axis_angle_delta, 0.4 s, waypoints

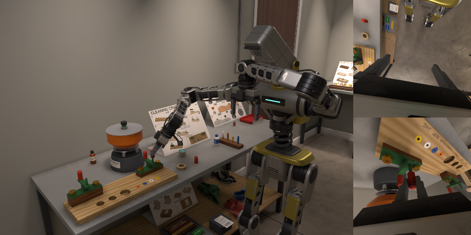R 503 -427 155, 42 -42 -81, 71 70 0, 19. L 276 -37 391, 0 0 -100, 0 100 0, 110. Base. Camera 1275 656 773, -62 -72 -31, -75 66 -3

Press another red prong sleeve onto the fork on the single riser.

right position: -0.1 0.1 -2.5; rotation: 0.47 0.87 0.15 0.4; gripper: 0.0
left position: 0.0 0.0 0.0
